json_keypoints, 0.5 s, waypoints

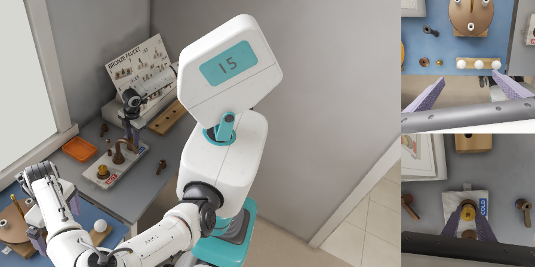R 476 -213 56, 0 0 -100, -94 34 0, 36. L 404 339 231, 0 0 -100, 0 -100 0, 128. Base. Camera -2 649 1087, 14 -71 -69, -94 -32 14
{"right": {"points": [475.4, -212.9, 176.4, 501.7, -222.6, 56.5, 449.5, -203.6, 56.3]}, "left": {"points": [404.3, 338.7, 350.7, 404.4, 264.6, 230.7, 404.2, 412.6, 230.6]}, "base": [0.0, 0.0, 0.000]}

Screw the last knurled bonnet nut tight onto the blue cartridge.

{"right": {"points": [474.7, -213.1, 176.4, 476.1, -223.4, 56.4, 473.2, -203.6, 56.4]}, "left": {"points": [404.3, 338.4, 350.9, 404.4, 264.4, 230.9, 404.3, 412.4, 230.9]}, "base": [-0.1, -0.1, 0.000]}
